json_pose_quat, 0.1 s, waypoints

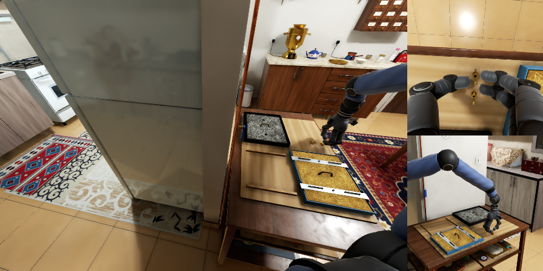R 633 -888 46, -1 1 -100, -91 42 1, 17, tips 0 -21 158, 15 19 160, -15 19 160. Base. Camera 138 -28 654, 75 -16 -64, -22 -98 -1
{"arm": {"position": [0.633, -0.888, 0.046], "rotation": [0.001, -0.540, 0.842, 0.007], "gripper": 0.017, "thumb": [0.000, -0.021, 0.158], "index": [0.015, 0.019, 0.160], "middle": [-0.015, 0.019, 0.160]}, "base": [0.000, 0.000, 0.000]}

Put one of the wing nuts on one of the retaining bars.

{"arm": {"position": [0.633, -0.887, 0.047], "rotation": [0.002, -0.544, 0.839, 0.003], "gripper": 0.018, "middle": [-0.015, 0.019, 0.159]}}
